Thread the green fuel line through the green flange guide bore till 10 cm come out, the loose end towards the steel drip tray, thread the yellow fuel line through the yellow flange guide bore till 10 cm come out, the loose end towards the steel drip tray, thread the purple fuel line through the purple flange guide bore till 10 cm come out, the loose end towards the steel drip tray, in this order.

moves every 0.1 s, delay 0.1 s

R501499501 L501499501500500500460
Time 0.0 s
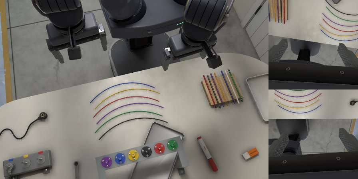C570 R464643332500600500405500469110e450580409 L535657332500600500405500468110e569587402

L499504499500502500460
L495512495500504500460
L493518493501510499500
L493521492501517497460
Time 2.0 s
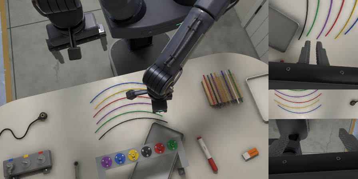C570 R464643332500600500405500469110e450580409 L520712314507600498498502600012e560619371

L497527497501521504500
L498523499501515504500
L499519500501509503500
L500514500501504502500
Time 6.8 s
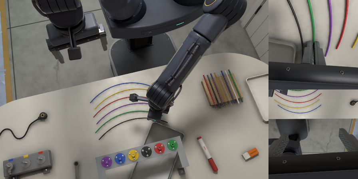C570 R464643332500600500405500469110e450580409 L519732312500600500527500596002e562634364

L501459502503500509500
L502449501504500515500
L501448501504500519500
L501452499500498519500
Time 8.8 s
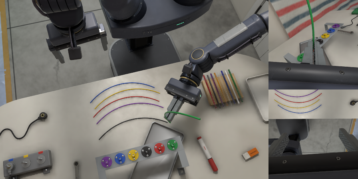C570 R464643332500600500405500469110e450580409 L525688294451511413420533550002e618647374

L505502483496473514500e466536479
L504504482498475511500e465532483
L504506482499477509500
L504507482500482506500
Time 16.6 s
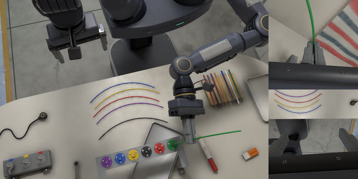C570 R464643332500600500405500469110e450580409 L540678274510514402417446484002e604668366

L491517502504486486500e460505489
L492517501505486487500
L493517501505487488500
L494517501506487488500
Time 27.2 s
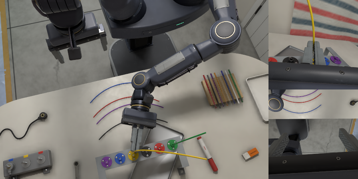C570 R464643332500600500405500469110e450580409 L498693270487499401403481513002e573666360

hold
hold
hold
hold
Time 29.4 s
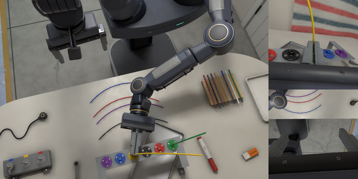C570 R464643332500600500405500469110e450580409 L498700268487501401402483513002e570670360

L500498502500500500518
hold
hold
hold
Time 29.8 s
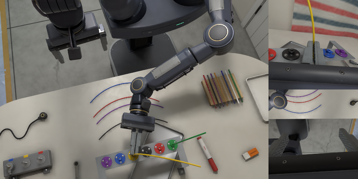C570 R464643332500600500405500469110e450580409 L498700269487501401402483513002e570670360

L501499501
hold
hold
hold
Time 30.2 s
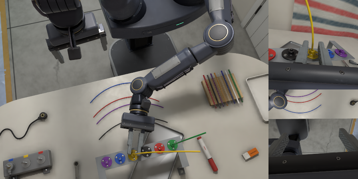C570 R464643332500600500405500469110e450580409 L498700269487501401402483513020e570670360

hold
hold
hold
L503487499501500506500
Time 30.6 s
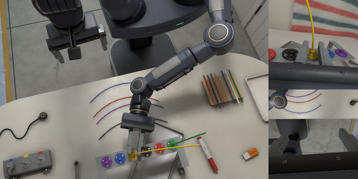C570 R464643332500600500405500469110e450580409 L498700269487501401402483513020e570670360

L506474497503501513500
L510466495505502517500
L513462495507503519500e525487500
L516463497508504520500
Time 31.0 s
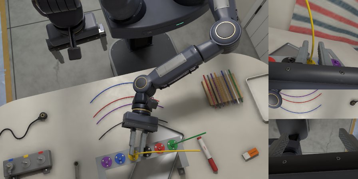C570 R464643332500600500405500469110e450580409 L500691267485503401406467513020e575666360

L518464498508505520500
L517472500507504516500
L513480501505503512500
L507489501502502506500
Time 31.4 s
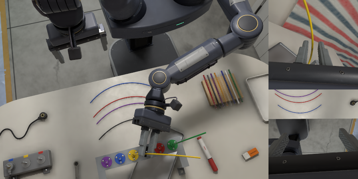C570 R464643332500600500405500469110e450580409 L507677265478510403420441512020e587660361

L503495501500501502500
hold
hold
L501500501500500500480
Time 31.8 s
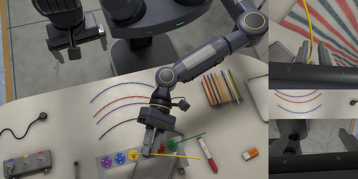C570 R464643332500600500405500469110e450580409 L509674265475511404424436513020e590659362

hold
hold
hold
hold
hold
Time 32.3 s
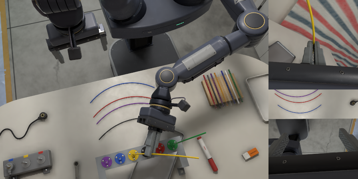C570 R464643332500600500405500469110e450580409 L509675265475511404424436512002e590659362

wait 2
L495503502499501496500
L490508502499502491500
L486513502498502487500
L486516502498503484500e485500497
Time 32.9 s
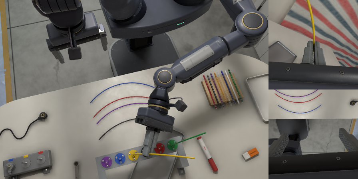C570 R464643332500600500405500469110e450580409 L507676266474512404420442514002e588658361

L486518503498503483500e486501498
L488518503498503484500e485497498
L493511502498502490500e491499499
Le498500500
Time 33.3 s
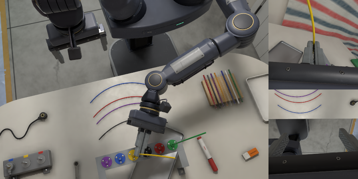C570 R464643332500600500405500469110e450580409 L500685266473515405409463520002e582658360

L501499502
L501499502
hold
L500500501
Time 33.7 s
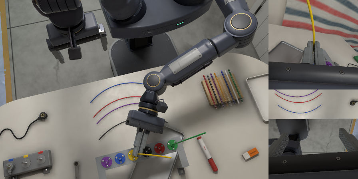C570 R464643332500600500405500469110e450580409 L500685266473515405408466520002e581658360

L499502501500501498500
L499503502500501496500
L499504502499501496500
L498504502499501496500
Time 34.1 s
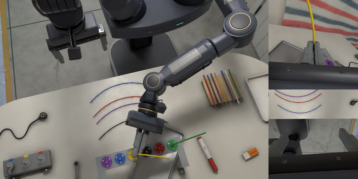C570 R464643332500600500405500469110e450580409 L499687266473515405407469521002e581657360

L498504502499501496500
L498504502499501496500
L498505501499501496500
L498505501499501496500
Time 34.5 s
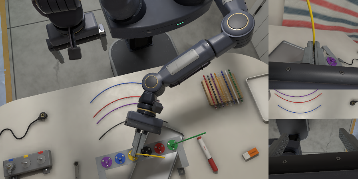C570 R464643332500600500405500469110e450580409 L498689266472516405406475523002e580657360

L499504502500501496500
L499504502500501496500
L499504502499500497500
L499505502499500497500
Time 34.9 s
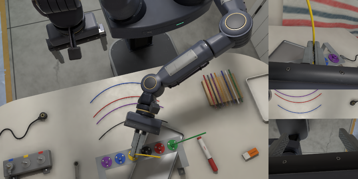C570 R464643332500600500405500469110e450580409 L497691267472517405405481525002e578657360

L499505502499501496500
L499504501499501496500
L500504501499500497500
L500505502499500497500
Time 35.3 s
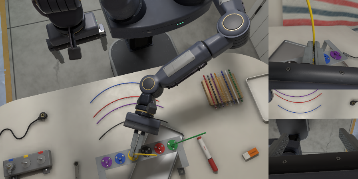C570 R464643332500600500405500469110e450580409 L497694267472517405404487526002e577657360

L500505502
L500503501500500498500
L500501501
hold
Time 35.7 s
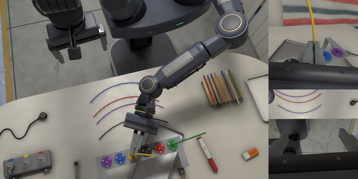C570 R464643332500600500405500469110e450580409 L497696267473517405404490526002e576658360

hold
L501500501500500500510
hold
hold
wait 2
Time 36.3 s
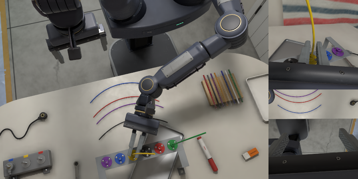C570 R464643332500600500405500469110e450580409 L497696267473517405404490526012e576658360

hold
L501498503
L503496510500501500500
L506495519500504499500e520495502
L509495526501511497500
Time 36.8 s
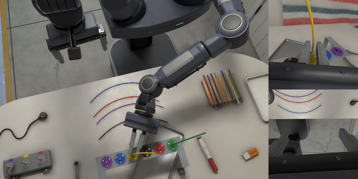C570 R464643332500600500405500469110e450580409 L497696268472517405404490526012e577657360

L510496531502518495500
L512497533502524490500
L512501533503527486500
L512504532504527484500
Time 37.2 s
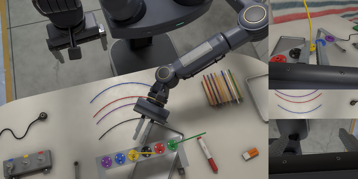C570 R464643332500600500405500469110e450580409 L501694281452523415413498548012e593650363

L511506531505527483500
L511508530505526481500
L512510529506524479500
L512511527507523477500
